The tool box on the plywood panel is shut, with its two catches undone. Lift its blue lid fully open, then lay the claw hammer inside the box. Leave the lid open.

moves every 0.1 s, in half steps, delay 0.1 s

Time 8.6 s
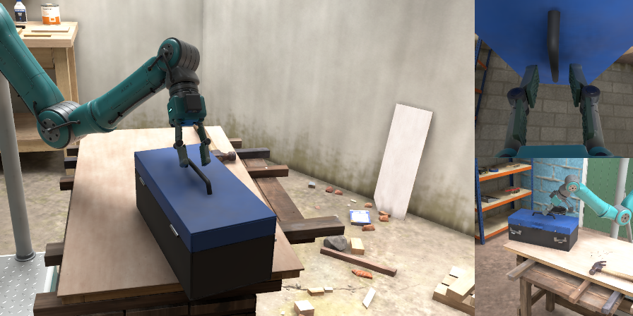C523 R481604484521578440590509543036

R501514488
R498502496
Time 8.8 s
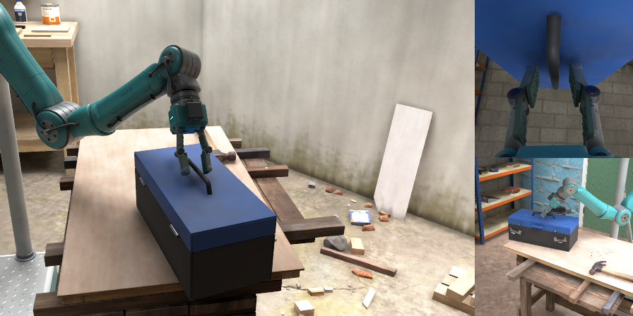C523 R482607482521578440590509543036

hold
R499496502500500497473
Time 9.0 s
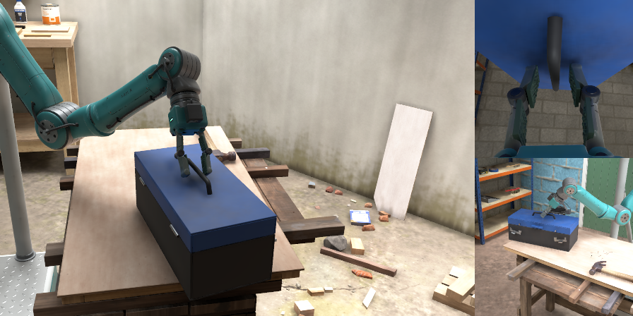C523 R482607481521578440590509543036

hold
R497496500500500500500
